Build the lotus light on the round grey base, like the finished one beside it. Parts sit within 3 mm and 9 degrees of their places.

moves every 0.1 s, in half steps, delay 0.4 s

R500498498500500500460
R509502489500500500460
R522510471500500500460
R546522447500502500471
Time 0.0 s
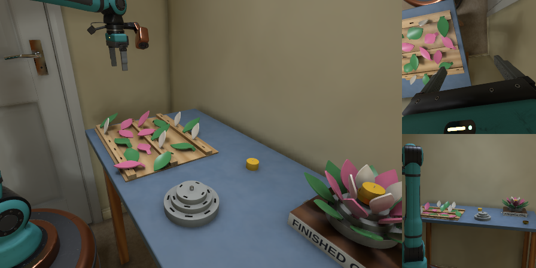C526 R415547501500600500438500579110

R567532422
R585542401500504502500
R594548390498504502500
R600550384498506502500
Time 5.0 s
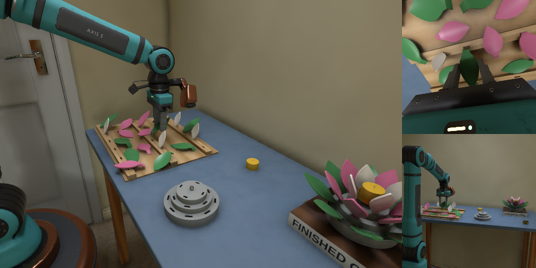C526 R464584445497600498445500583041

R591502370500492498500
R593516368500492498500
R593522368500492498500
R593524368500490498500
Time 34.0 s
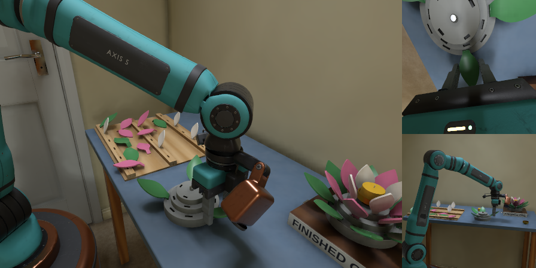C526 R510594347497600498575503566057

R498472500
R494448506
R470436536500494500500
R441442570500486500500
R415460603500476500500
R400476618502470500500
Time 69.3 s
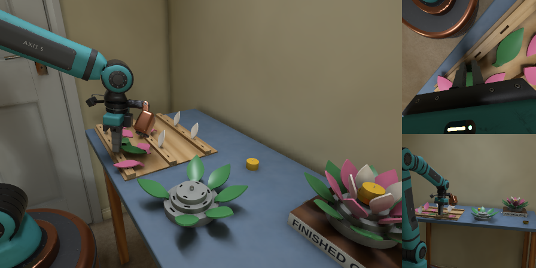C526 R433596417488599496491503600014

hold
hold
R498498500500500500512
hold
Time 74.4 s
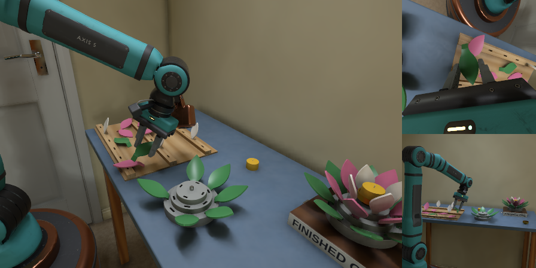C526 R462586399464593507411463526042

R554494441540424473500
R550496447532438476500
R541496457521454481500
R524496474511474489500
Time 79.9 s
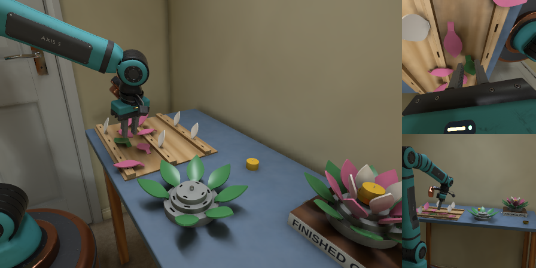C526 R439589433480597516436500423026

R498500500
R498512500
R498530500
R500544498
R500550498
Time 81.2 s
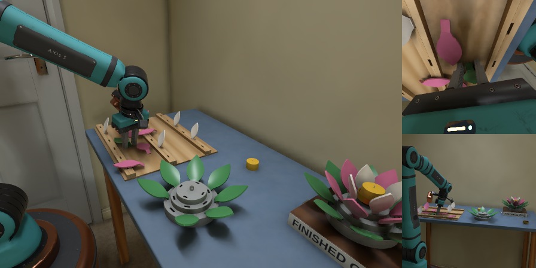C526 R438600434480597517437500423026

hold
hold
R498498498500500500495
hold
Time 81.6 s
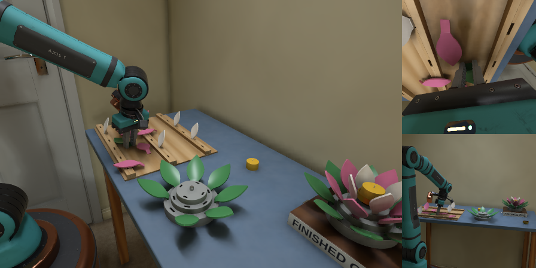C526 R438600434480597517437500423016

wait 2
R500488500500500500508
R500478500
R500470500
R498470500
R496474500498504500500
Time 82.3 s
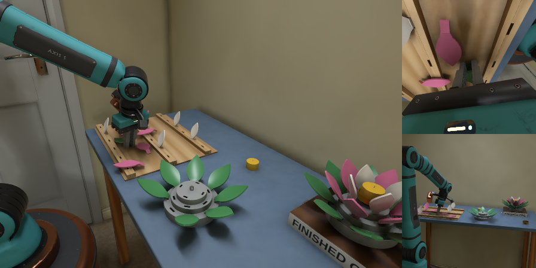C526 R438600434480597517437500423014

R492480499496510500500
R486486499494522500500
R480492499492536499500
R478496499490544499500
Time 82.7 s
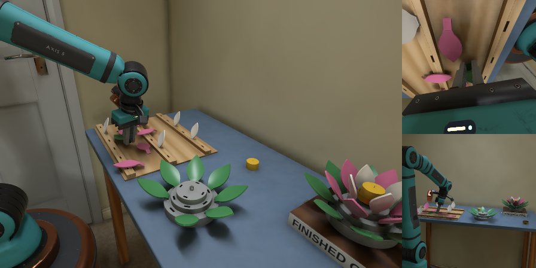C526 R438595434480597517436500423014

R478498499490548499500
R480500499490548499500
R482500499492548497500
R484498497492548497500
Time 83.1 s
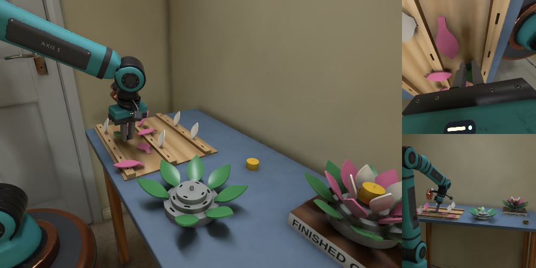C526 R436593434483597516426497433014

R484498497492550497500
R484498499494550498500
R484498499494550498500
R486498499494548498500
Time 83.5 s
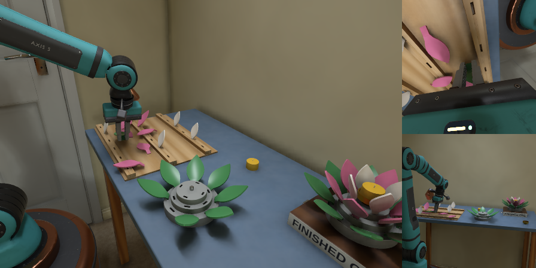C526 R433594434488598514409495458014

R486498497494548498500
R486498499496548496500
R486498499496550496500
R486498499496550496500
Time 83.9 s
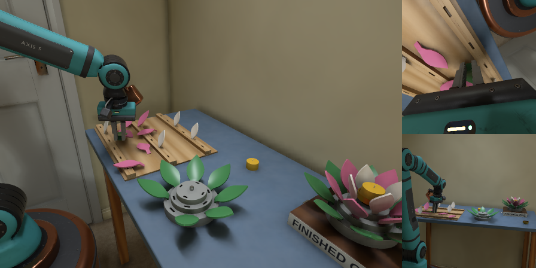C526 R430594433493599513401494487014

R486498497498550498500
R484498497498550496500
R484498497498550496500
R484498499498548496500
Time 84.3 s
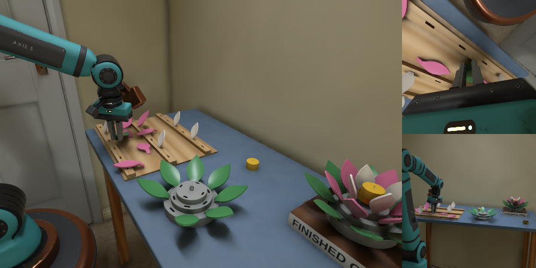C526 R428594433498599511402496517014

R484498499500548496500
R482498499502550496500
R482498499502550496500
R480498497502550496500
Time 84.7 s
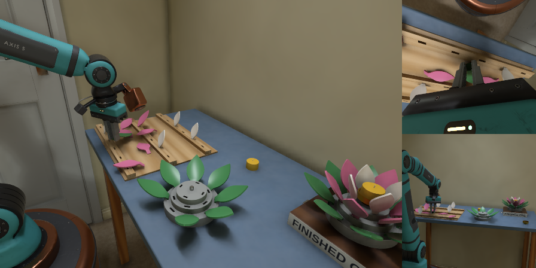C526 R426594433503599510411499546014

R478500499502546496500
R480510499502538496500
R486520499500526498500
R492518499
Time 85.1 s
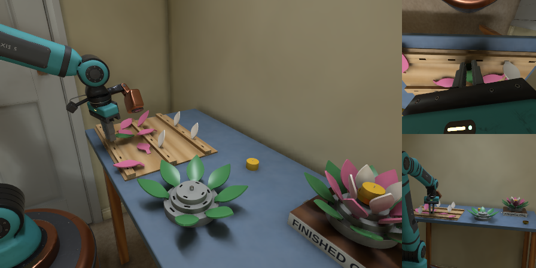C526 R423594433508599508429500571014

R496510498
hold
R498500498500500498512
hold
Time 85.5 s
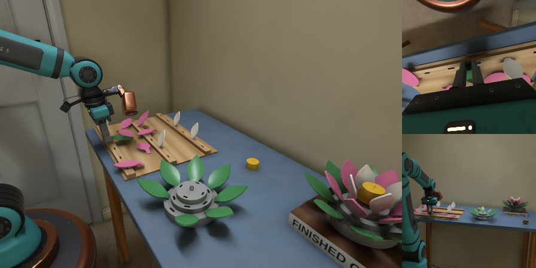C526 R420596433512599507446500584014

hold
hold
R500494500500500502500
R500476500498500506500
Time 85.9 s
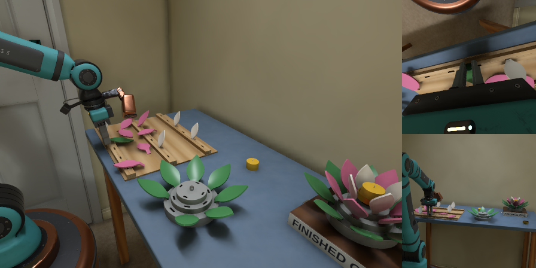C526 R420597433512599507447501585025

R504458502493500512533
R513456509482500527500
R523466516473500544500
R531480520464500558500
R533486520462502562500
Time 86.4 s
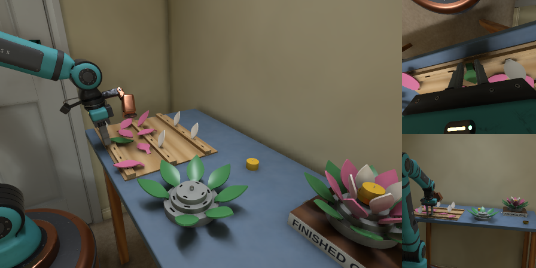C526 R420595433511599506447501585026

R533488520466502554500
R531488520473500544500
R519490513484500527500
hold
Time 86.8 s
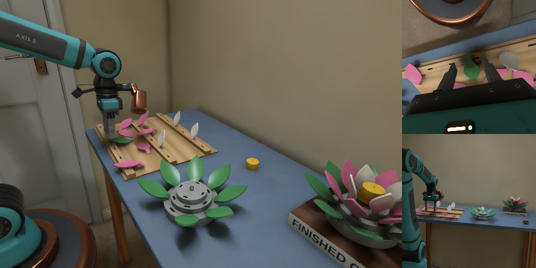C526 R424590435485598490447500585059

hold
R498498498
hold
hold
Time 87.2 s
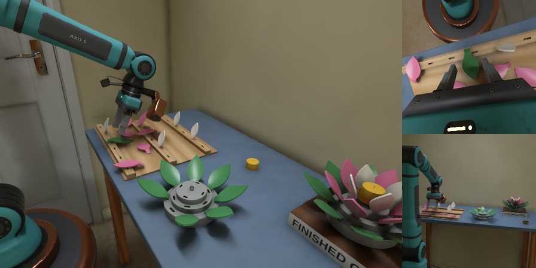C526 R429588438462590477447500585059

hold
hold
R500500498
hold
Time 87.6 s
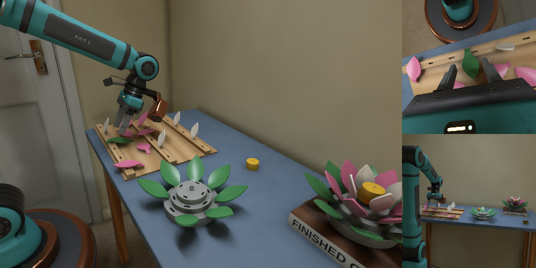C526 R429588438462589476447500585059

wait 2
R498514500500500504500
R498530500500498506500
R498544500500498506500
R498548500500498506500
R498542498
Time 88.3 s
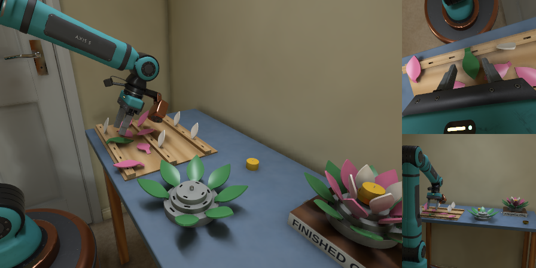C526 R429588438462589476447500585059

R498532498
R498516500
R498506500
hold
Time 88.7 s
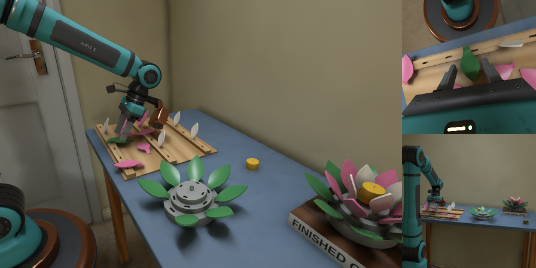C526 R429596438458588475446498584059

hold
R498498498500500500480
hold
hold
